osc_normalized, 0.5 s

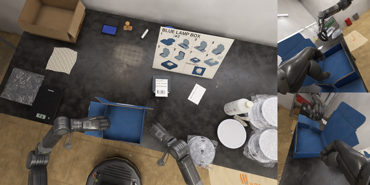R 560 -175 135, 9 16 -98, 47 86 19, 0, tips 15 46 122, 25 49 125, 4 49 125, -13 51 122, -27 53 109. L 530 95 145, 16 -37 -92, -23 89 -40, 50, tips 15 -14 124, 21 -79 125, 4 -79 125, -12 -80 121, -28 -82 109. Base. Camera 543 -104 1113, 22 5 -97, 22 -98 0

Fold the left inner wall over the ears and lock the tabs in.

[0.059, 0.648, -0.127, 0.037, -0.023, -0.135, 1.00, -0.019, -0.122, 0.056, 0.008, 0.066, 0.030, -0.005, 0.025, 0.012, 0.000, 0.000, 0.000, 0.000, 0.000, 0.000, 0.115, 0.659, -0.056, -0.306, -0.019, 0.170, -0.04, 0.000, 0.000, 0.000, 0.000, 0.000, 0.000, 0.000, 0.000, 0.000, 0.000, 0.000, 0.000, 0.000, 0.000, 0.000, 0.000, 0.000, 0.000]
